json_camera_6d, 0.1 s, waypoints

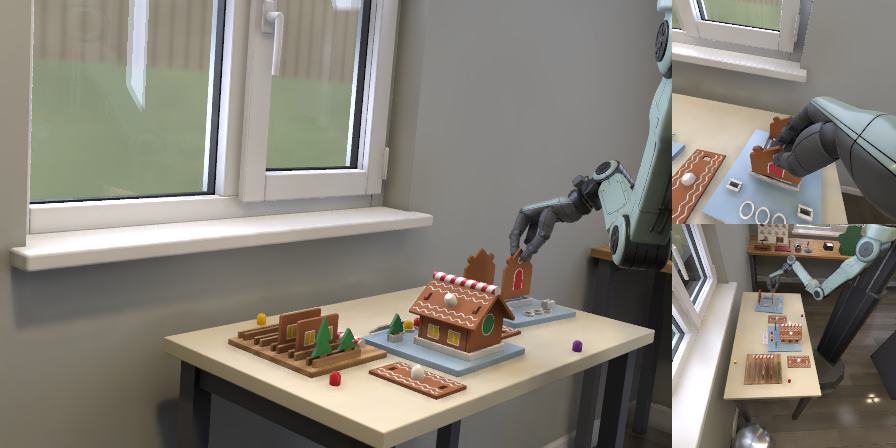R 429 67 1996, -46 88 -13, -63 -22 74, 1, tips 19 44 148, 31 64 150, 8 65 149, -13 51 68. Base. Camera 501, 8 -98 -17
{"arm": {"position": [0.429, 0.067, 1.996], "rotation": [-0.624, -0.425, -0.655, -0.631, -0.221, 0.744], "gripper": 0.001, "thumb": [0.019, 0.044, 0.148], "index": [0.031, 0.064, 0.150], "middle": [0.008, 0.065, 0.149], "ring": [-0.013, 0.051, 0.068]}, "base": [0.000, 0.000, 0.000]}

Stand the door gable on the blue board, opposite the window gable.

{"arm": {"position": [0.428, 0.069, 1.996], "rotation": [-0.641, -0.438, -0.630, -0.604, -0.218, 0.767], "gripper": 0.000, "thumb": [0.021, 0.059, 0.144], "index": [0.029, 0.056, 0.147], "middle": [0.007, 0.059, 0.147], "ring": [-0.013, 0.050, 0.068]}, "base": [0.000, 0.000, -0.001]}
